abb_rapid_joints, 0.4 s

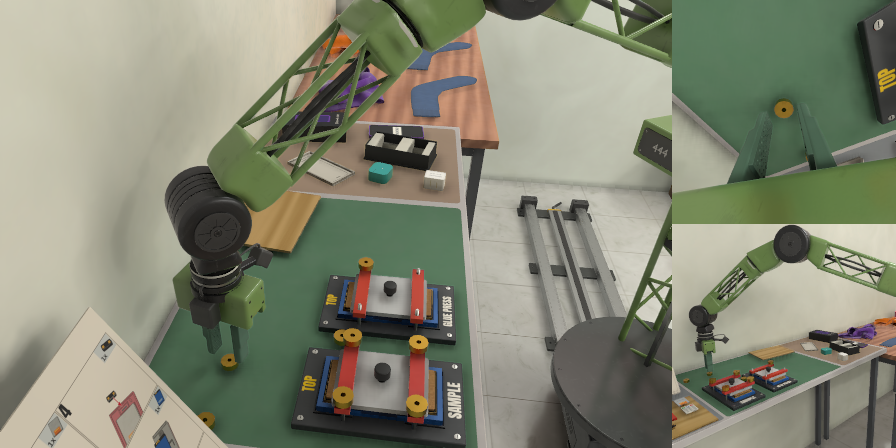R joints -5 64 65 0 51 -42, 1083 82 847, 0 0 -100, -73 69 0, 33. Torso joints 708. Base. Camera 1140 674 1470, -29 -77 -57, -94 34 0
MoveAbsJ [-4.5,64.4,65.0,0.1,50.8,-42.2], vmax, fine, tool0;
g_MoveTo 33.0;
Set_torso [707.9];
Set_base [0.0,0.0,0.0];

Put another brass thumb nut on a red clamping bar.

MoveAbsJ [-4.5,65.7,64.8,0.2,49.7,-42.2], vmax, fine, tool0;
Set_base [0.0,0.1,0.0];
